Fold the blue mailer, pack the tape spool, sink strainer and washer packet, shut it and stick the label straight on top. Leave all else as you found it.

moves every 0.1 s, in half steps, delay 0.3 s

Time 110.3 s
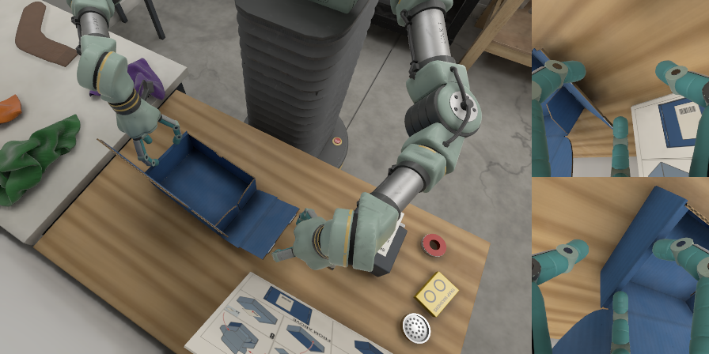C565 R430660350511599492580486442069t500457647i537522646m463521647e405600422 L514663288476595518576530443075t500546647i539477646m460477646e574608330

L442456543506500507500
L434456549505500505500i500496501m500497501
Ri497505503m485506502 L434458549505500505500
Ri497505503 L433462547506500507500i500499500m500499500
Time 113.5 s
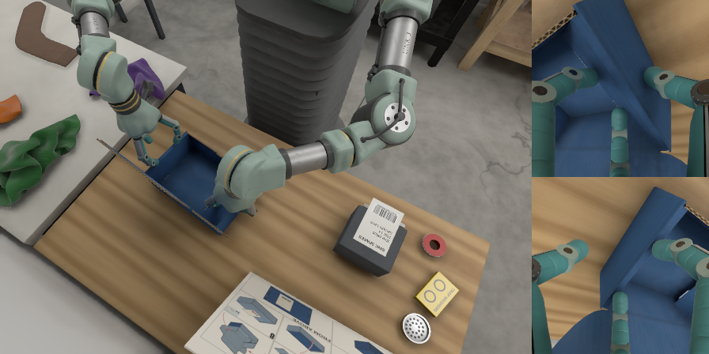C565 R430660350511599492580486442070t500457647i537522646m463521646e405600422 L475669317482597514578523442045t500536646i524485647m476485647e549616335

L506516492491500488500t500481495i480513487m519512488e486488501
Ri500503502 L508508492500500498500t500470488i470519475m529518476e505492497
L512504489506498507500t500471487i470520474m529519475e518496491
Rm488502501 L512502489506500509500t500472487i476519478m524519479e523504492
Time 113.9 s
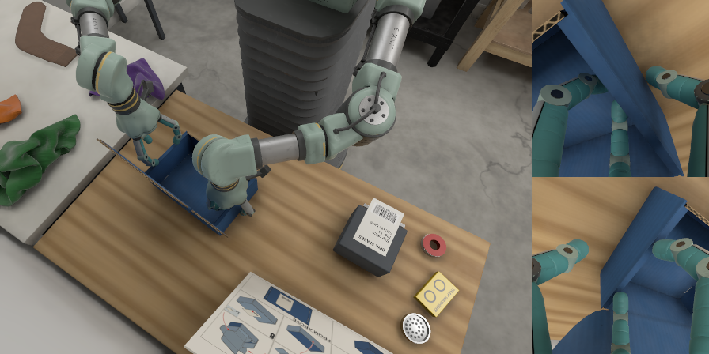C565 R430660350511599492580486442071t500457647i537522647m461523647e405600422 L475675317499600500580501440029t500533646i514490646m486490646e542614337

Rm491501501 L510500489509500510500
Rm493500502 L505496495509502510500t500480490i476512481
Ri499503503m495500502 L506496492506500509500m524511481
Rm497500502 L506496492503500505500i475513480m524512481
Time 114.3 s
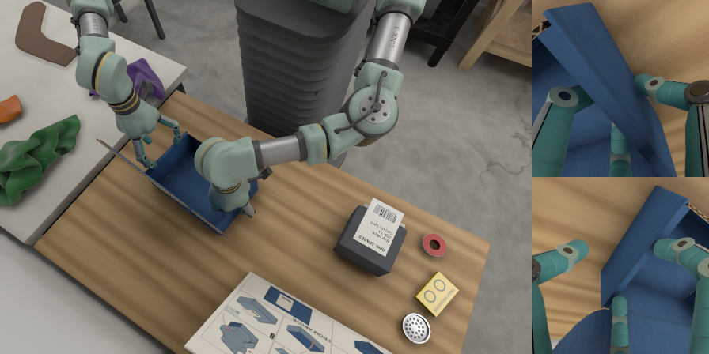C565 R430660350511599492580486442075t500457647i538522646m455524647e405600422 L477676316497600502580504440003t500519642i505499640m495499639e546614335

Ri498503503m498499502 L506498492503500503500t500480489i475514478m525513480
Rm499499501 Li474515477m525514479
Rm500498501 L504500493497498497500t500480489m526514478
Rm501498501 L505502495492498492500
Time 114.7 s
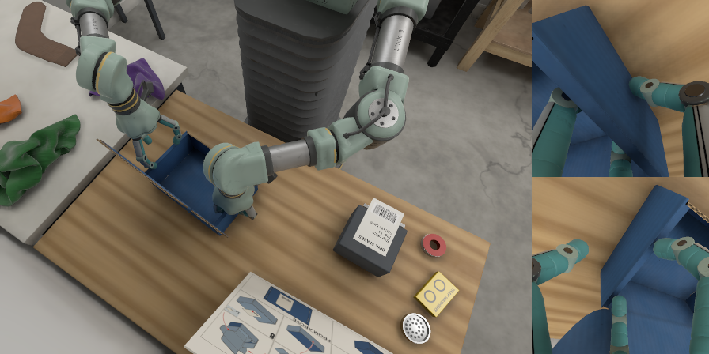C565 R430660350511599491580486442075t500457647i539522646m456524647e405600422 L478676315492600506580510440003t500518642i504498641m495498641e548615335

Ri497502502m503497501 L503506495488498486500
Rm504496501 L503510495488500484500i473516476
Ri496502502m505496501 L503514495490500484500
Rm506495501 L503518495490500484500
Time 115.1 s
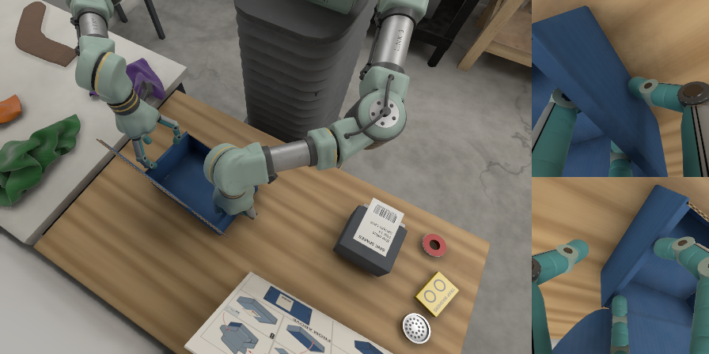C565 R429660350511599492580486442076t500457647i539522647m456524647e405600422 L478676315494600504580507440002t500517643i504497642m495497641e547614335

Rm508495500 L503524495490500484500t500480488
Ri495502502m509494500 L503526495488500484500
Rm510494500 L503528495491500488500
Rm511493500 L505530495494500491500
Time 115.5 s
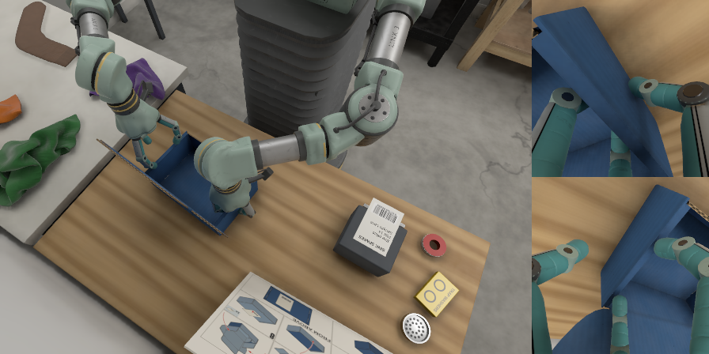C565 R429660350511599492580486442076t500457647i539522646m456524647e406600422 L478676315503600498580497440003t500517643i504497642m495497641e542612336

Ri494501502m513493499 L505530495496500493500t500480489
Rm514493499 L505532495496500493500
Rm515492499 L505534495
Rm515492499 Lm526516477
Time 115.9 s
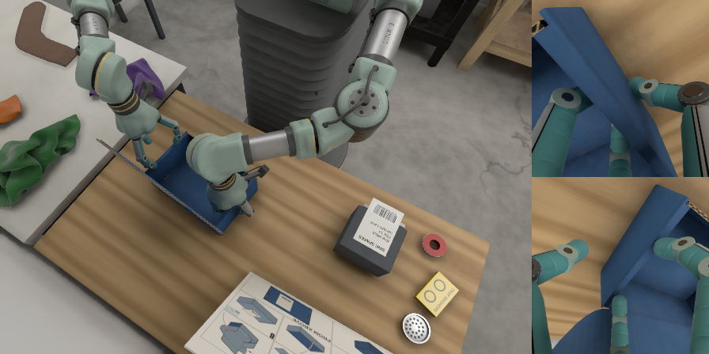C565 R430660350511599492580486442075t500457647i539522646m456524647e406600422 L478677315508599493580489440003t500517642i504497642m495496641e539611337

Ri494501503m515493499
Ri493501503
Rm512494499
hold
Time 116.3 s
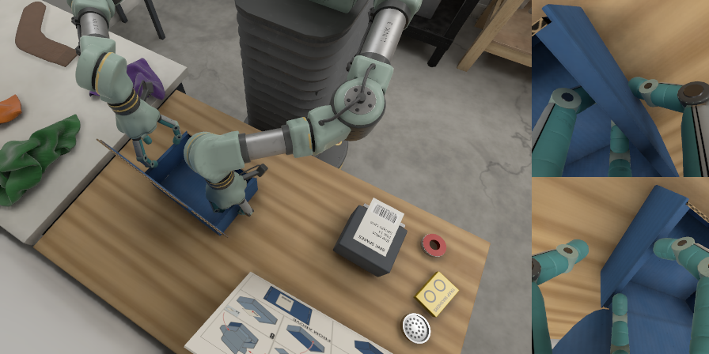C565 R430660350511599492580486442071t500457647i538522646m461522646e406600422 L478677315510599491580487441003t500517642i504496642m495496642e538611337

Rm507495500
L505530495
Ri495501502m502497501 L505514495505500505500t500486493i480513483m519512485
Rm500499501 L505496495511500512500t500499500i500501497m499501498
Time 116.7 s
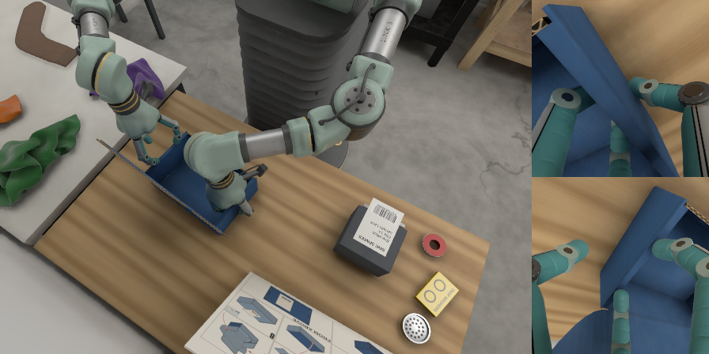C565 R430660350512599492580486441066t500457647i537522647m469519646e406600421 L478677315510599491580486441003t500517642i504496642m495496642e538611337

Rm498500501 L505490495514500515500t500513504i519490504m481490505
Rm496501502 L505488495512500514500t500516504i523488504m478488504
Rm493502502 L503488497509500510500t500516504i522489505m479489505
R499542506502502510500m491503503 L502490501506500507500t500507502i512494502
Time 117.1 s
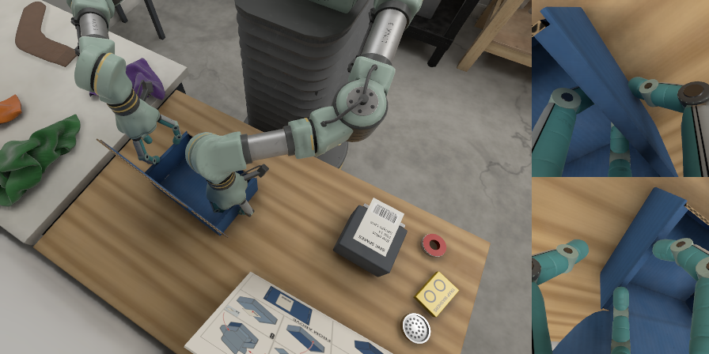C565 R430660350512599493580486441064t500457647i538522647m472517645e406600421 L478677315506600495580492441005t500517642i506495642m494495642e542612336

Rm489504503 L499492502t500501501m496498501
Rm488504503 L498490500t500499500
Rm486505503 L498472500
Rm485506504 L498448500
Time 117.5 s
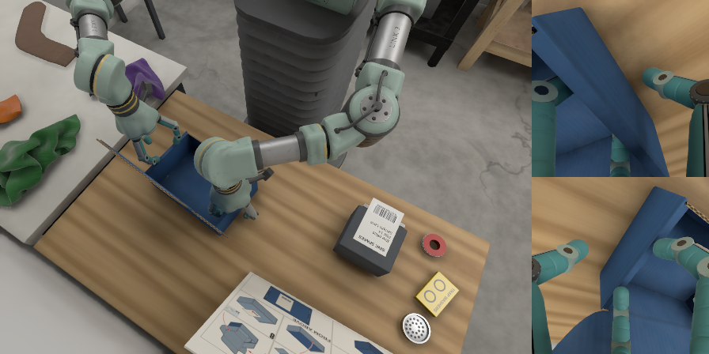C565 R430660350512599494580486441064t500457647i537522646m471518645e406600422 L478675315500600499580499440048t500533647i527484647m472484647e545612335

Rm484506504 L501424498502500501500
Rm482507504 L505412495505500505500
Rm481507504 L512426489509500510500
Ri496500502m479508503 L519452483512500514500
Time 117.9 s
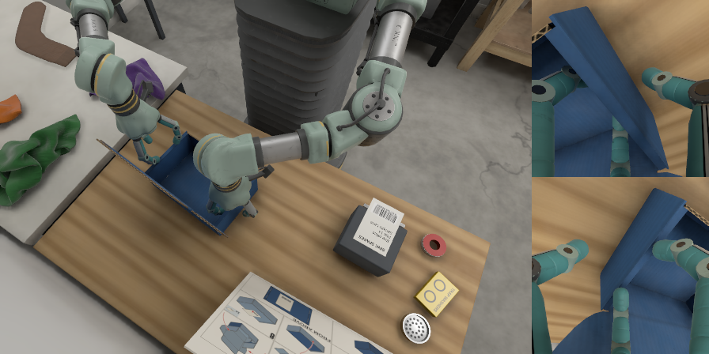C565 R430660350512599494580487441064t500457647i536522646m470518645e406600422 L478670315500600500580500440048t500532647i528484647m472484647e545608334

Rm478509503 L522488480511500512500
Ri497499502m477509503 L520510481
Ri498499502m476510503 L514524488503500503500
Rm474511503 L506530492
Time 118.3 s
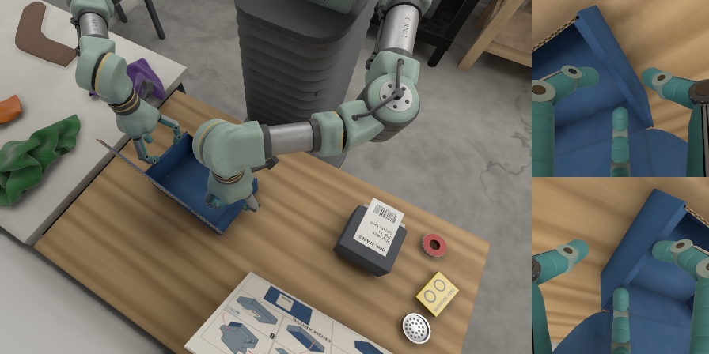C565 R430660350512599493580487441064t500457647i536523646m469518645e406600422 L480658314494600504580507441048t500532647i528484647m472484647e551603332

Rm473512502 L503534495i499500500
Ri499499502m475511502 L501542498
Rm476511501 L501544498i499501501
hold
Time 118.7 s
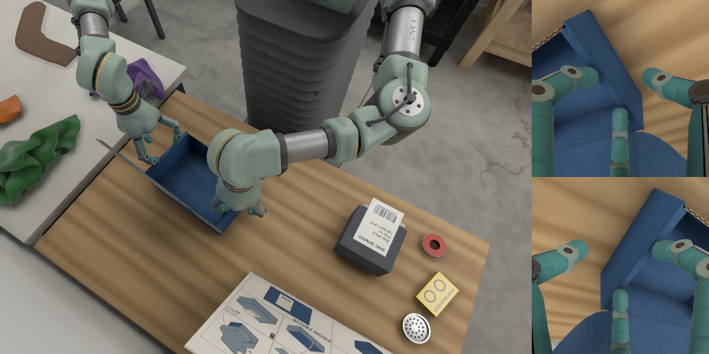C565 R430660350511599493580487441067t500457647i536522646m465520646e406600422 L482659312491599506580511441048t500532647i529483646m473484646e553605332

Ri501498502m486506500 L503542495
Rm512495500
Ri501499504m519492500 Li497501503m499500502
Ri501498505m519492499 Li497501503
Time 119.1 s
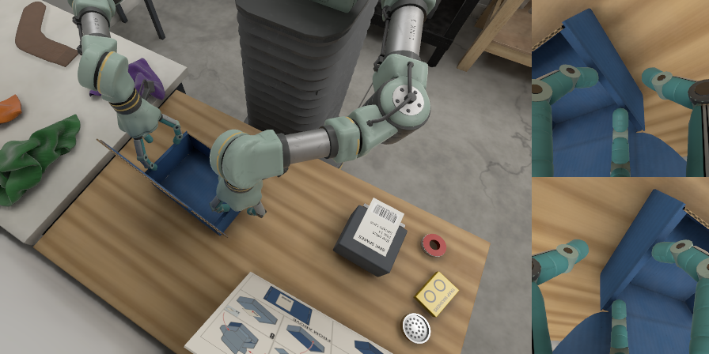C565 R430660350512599493580487441083t500457647i535522645m443530647e406601421 L482660312489599507579512441048t500532647i529484645m473484645e553606332

Rm512494499
Ri502499505m509494499 Li496501503m498501503
R496534501t500499500i503500505 L503530497t500492500i494503502m504503502
R496526501m506495499 L503510495497500497500t500487500i491505501m508506501
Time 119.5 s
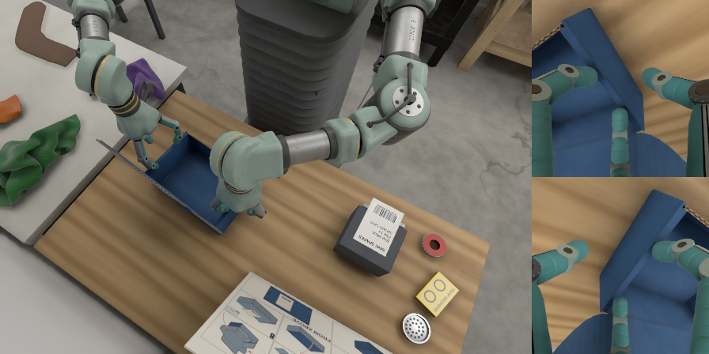C565 R430660350513599494580487441074t500457647i536522645m458526647e406600421 L482660312489599507579513441049t500532647i529483645m473484645e553606332

R496514501500500508500t500499500i504501505m505494499 L505490495500498498500t500487500i490505501m510506501
R498504500499500506500m505494499 L509474494500496502500t500487500i488506500m511507500
R501496504i503502503m503493499 L516462498504490509500t500494500i488507499m512508499
R503486505499502504500 L523458503509484520500t500494499i488507499
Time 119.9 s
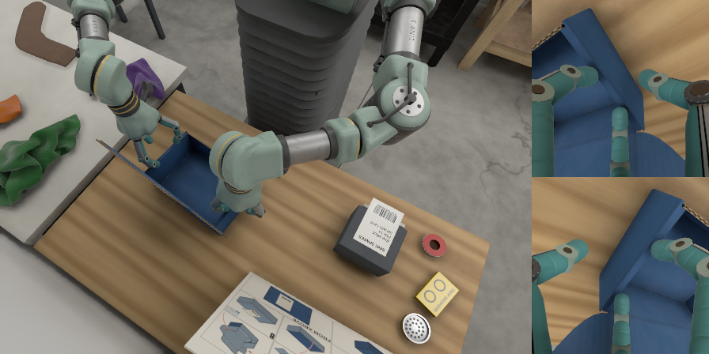C565 R430660350513599495580487441071t500457647i537521646m462525647e406600421 L482659312490599508579513440041t500523647i528484647m474484647e553605331

R508478506i501503501 L532466505515478527500t500496499i495503499m505503499
R513470501498502500500i500502500m500497500 L535476502518474531500i495503500m504503500
R519470495499500502500i498500498m498502501 L537478499520472530500t500497499i497502498m504503498
R526474490501496504500i498500497m497504501 L537482499520472530500t500490495i487508492m514508492
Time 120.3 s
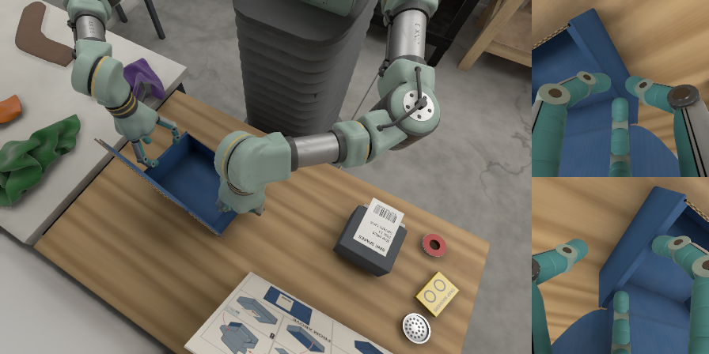C565 R430659350512599496580488441070t500456647i540522650m465519646e406598421 L484655311483598510582520446014t500514647i513492647m487492647e562605330

R536480485502494508500 L537482499520472530500t500499500i497502499m503502499
R545484483504492509500 L537482499520474530500t500493497i490506495m510505495
R551486480505492511500m499501500 L537482499520474530500t500498499i496502499m504502498
R554488479505492511500 L535482502520474532500t500503501i502498502m497498502
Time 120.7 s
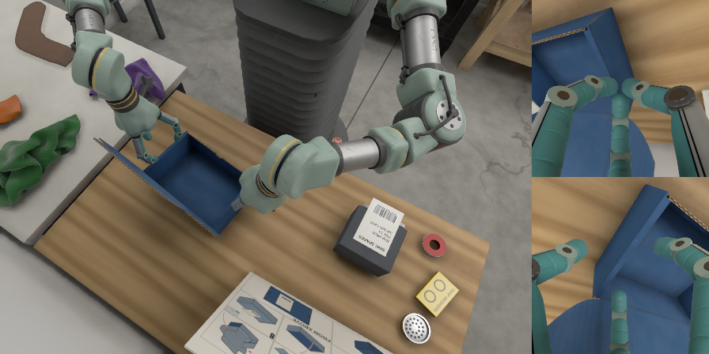C565 R433654349511599496580489441070t500456647i538522648m463520647e407595419 L489651311463592516584540463000t500508644i507496644m494496644e575612331

R556488478505492511500 L535484502520472532500
R556490478505490511500 L533482502520472530500
R549492482 L529484501516476525500t500501501
R530494489501494506500 L519488502510486516500
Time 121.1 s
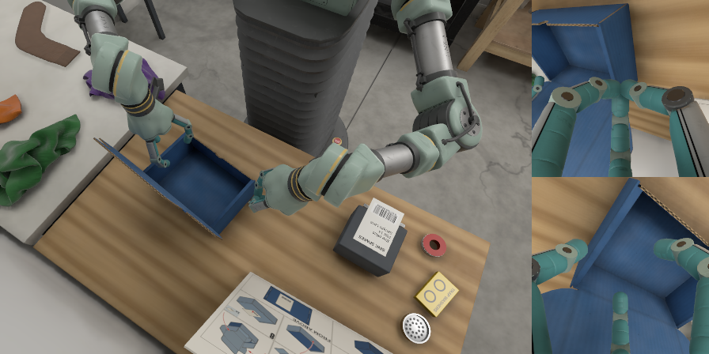C565 R441652345505600499583495445071t500456647i538522647m462522647e414592411 L495648311444581519579559482002t500510645i508496645m493496645e588620335

hold
hold
hold
hold
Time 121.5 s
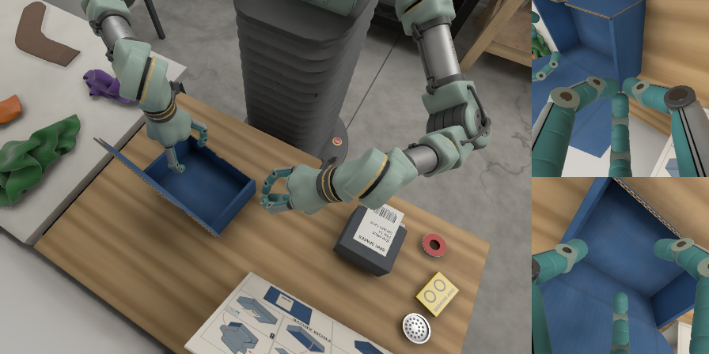C565 R449651342500600501586501449071t500456647i538522647m462522647e419590406 L499645310431571517571570497006t500511647i509494646m491495646e595625338

hold
hold
R501496506 L501496506
R502496508 L502496508
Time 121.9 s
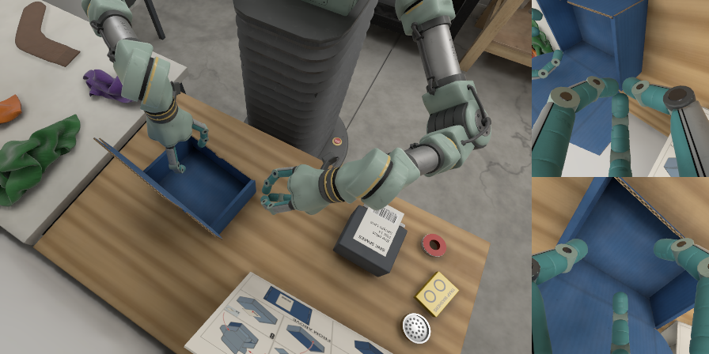C565 R448651342499600501586501449071t500456647i538522647m462522647e419590406 L499645310431570517571570497006t500511647i509494646m491495646e595625338

hold
hold
hold
hold
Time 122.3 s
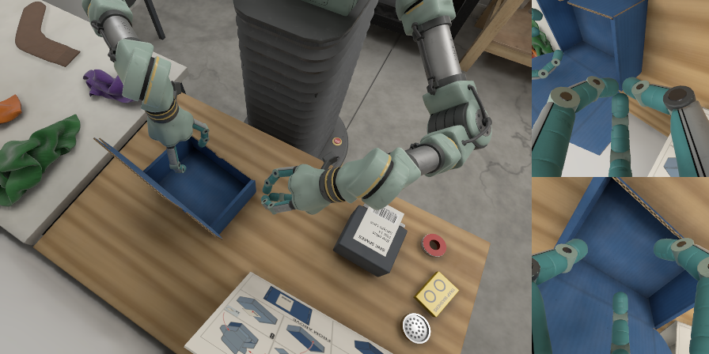C565 R449651342499600501586501449071t500456647i538522647m462522647e419590406 L500645311431571517571570497006t500511647i509494646m491495646e595625339

B501504497
B504515489
B509531479
R505498497 B512542471
B513545469
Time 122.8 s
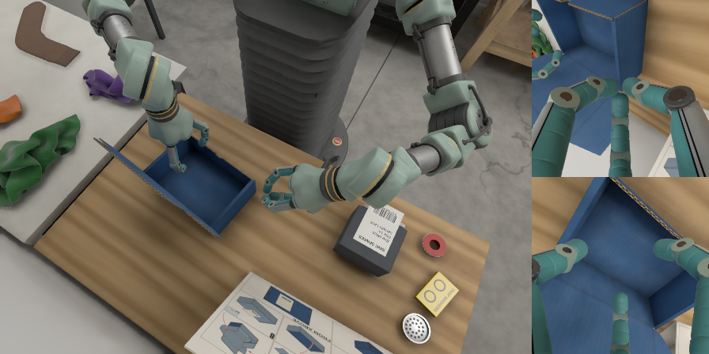C565 R449651342500600500586501448071t500456647i538522647m462522647e420590406 L499645311431571518571570497006t500511647i509494646m491495646e596625336

B511540473
L498494507 B508527482
hold
hold
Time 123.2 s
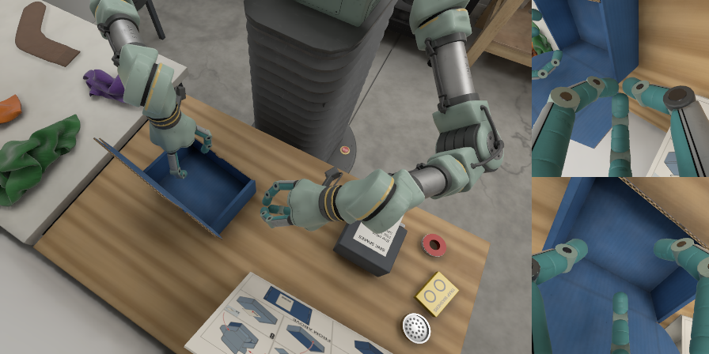C565 R452651336499600501581501442071t500456647i538522647m462522647e429590402 L500646300433570523571570491006t500511647i509494646m491495646e598625319

hold
hold
hold
hold
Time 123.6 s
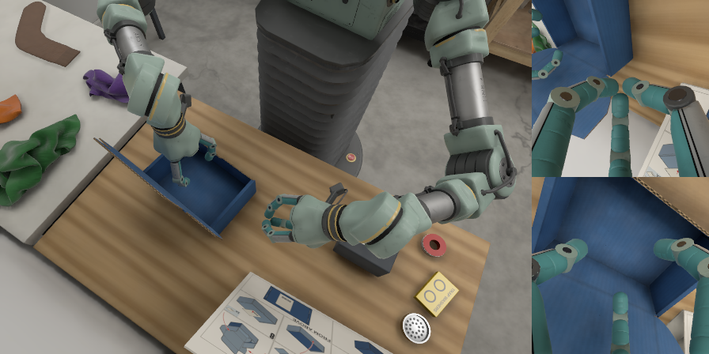C565 R452651335500600500580500440071t500456647i538522647m462522647e428590402 L499645299434571525571570489006t500511647i509494646m491495646e597625315

hold
hold
hold
hold
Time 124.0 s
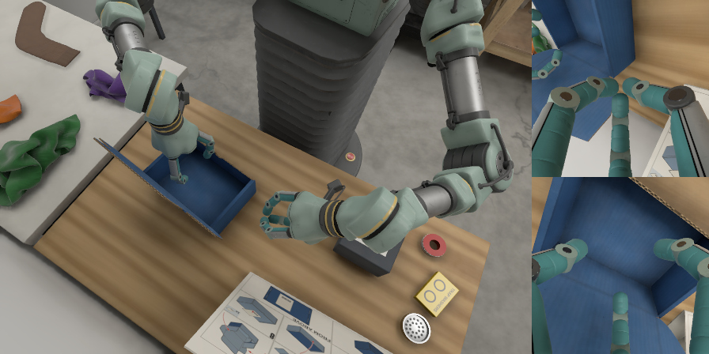C565 R452651334499600501580501440071t500456647i538522647m462522647e430590401 L500645298433570525570570490006t500511647i509494646m491494646e598625316

hold
hold
R494534500500504500500 L483500483510496511500
R487570500497506499500 L462502465522490520500
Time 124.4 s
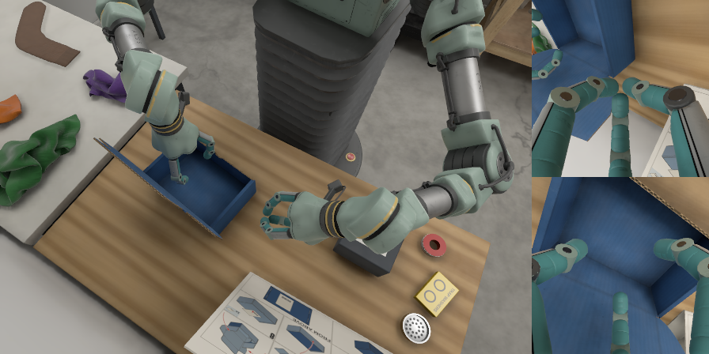C565 R452651335500600501580501440071t500456647i538522647m462522647e429590401 L499645298434571525571570489006t500511647i509494646m491494646e598625316

R485598501499506498500 L446506451529486528500
R487598500499504498500 L443506446532486529500
R494592502500502500500 L444506445532486531500
R499584503 L445506447532484531500
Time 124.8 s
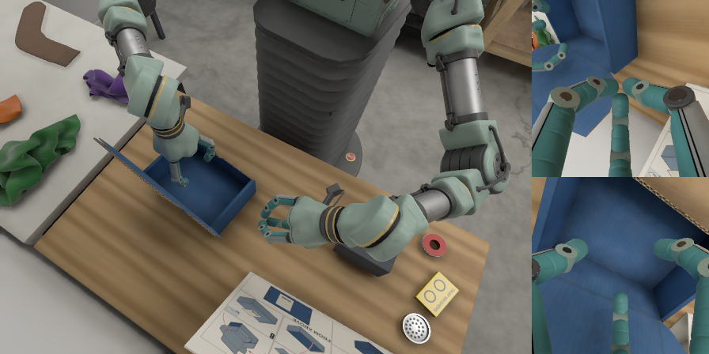C565 R451658334500600500579500438071t500456647i538522647m462522647e429596402 L496645294428564527566575497006t500511647i509494646m491494646e593628316

R503568503 L443506452530484530500
R501550504 L439508460526486525500
R499534504 L431510474517492517500
R499526504 L427512492
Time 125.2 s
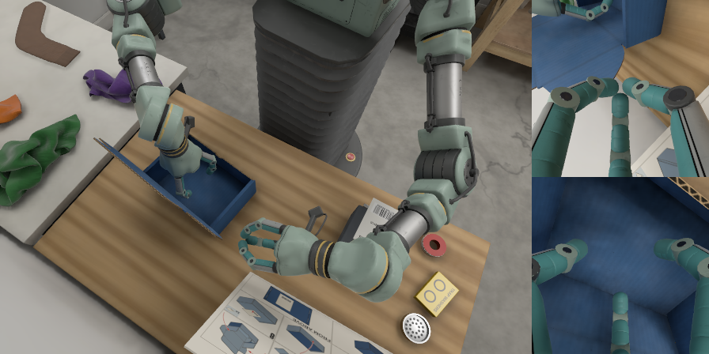C565 R450674334500600501578500437071t500456647i538522647m462522647e431606401 L486646284416544531550585517006t500511647i509494646m491494646e582632318

R498530505 L429510510
R498534505 L441508525
Ri499500501m499501501 L479502535494506500500
L517496541488516502500
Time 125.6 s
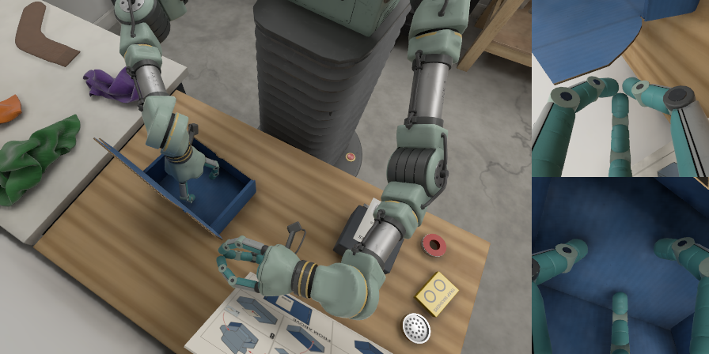C565 R450678334500600499578499437071t500456646i539522646m463521646e432608401 L474648280411532531541587528006t500511647i509494646m491494646e568631318

R498534507m499502502 L536494540479522506500i501500501
Rt500500501i499501502m498502502 L533494539474524505500i502501501
L525496540470524506500
Ri498501502m498503502 L520496539469524507500
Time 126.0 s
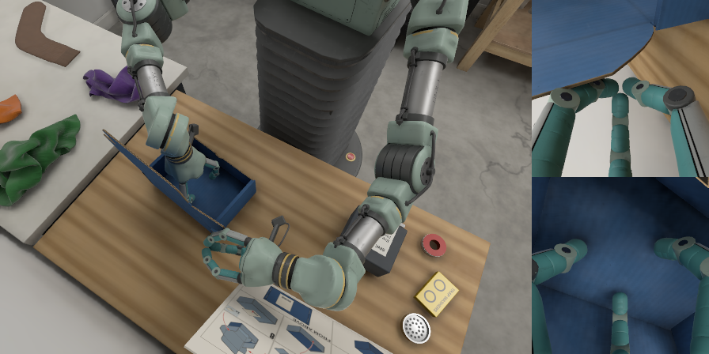C565 R450678333500600500578500437071t500456646i539522645m463521646e432608401 L472648286412533534541588522005t500511647i508494646m491494646e569633319

L515494537467524508500i503501500
R498534507t500500501i498501502 L508492533464524506500
Rm497503502 L503492533463524505500
L501492533463524505500i504501501
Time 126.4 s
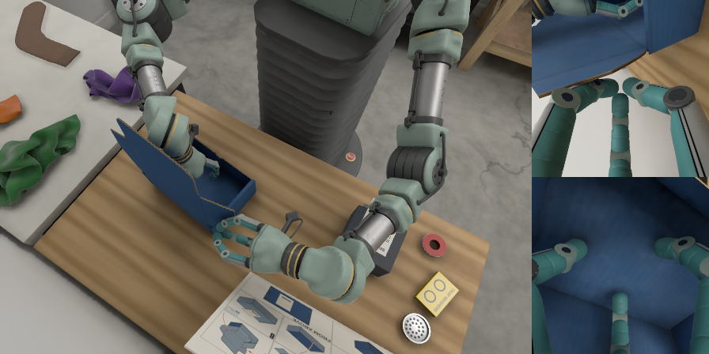C565 R450678333500600499578499437071t500456646i539521646m463521646e432608401 L476648292416536540539592500005t500511647i508494647m491494646e575634319

Rt500500501i498502502m497504502 L497490533462522505500i505500502e501496497
L490488531462520507500
Rm496504502 L485486531460520506500i505499502
Ri498502503m496505502 L482486528462518505500
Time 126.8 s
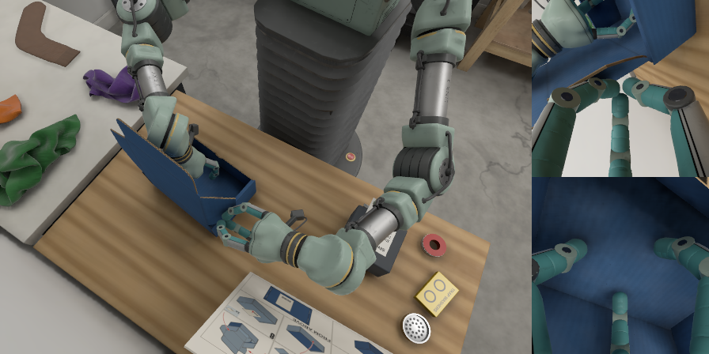C565 R450678333500600500578499437071t500456646i539521646m463521646e432608401 L478647298421543543535590475005t500511647i508496646m491494646e576632318

L486488520472514504500i504498502
L491494512i504496502
Ri497503502
R498536507501500502500m495506502 Li504495502
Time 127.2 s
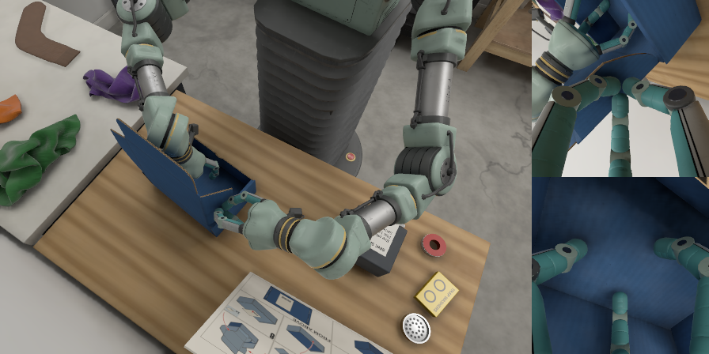C565 R450678333500600500578499437071t500456647i539521646m463521646e432608401 L476645303424550541528583451005t500511647i510498646m491494646e576631317

Li503495502
L496498501498500501500i503495502
L487494507487502505500i503495502
L479488514474506509500i503495502
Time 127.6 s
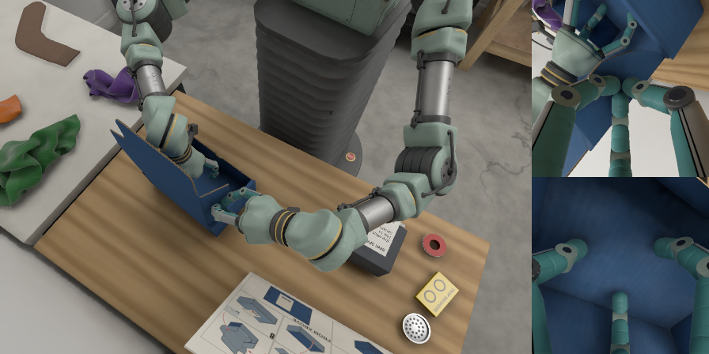C565 R450678334501600500578499437071t500456647i538521647m463521647e432608401 L475644304425551541526581448006t500511647i510496646m491494646e576631317

Ri497503501m494507501 L471484519464510511500
L465482521462510513500i502495502
L450484522468498518500
Ri497503501m494507501 L438486522475486526500i500498501
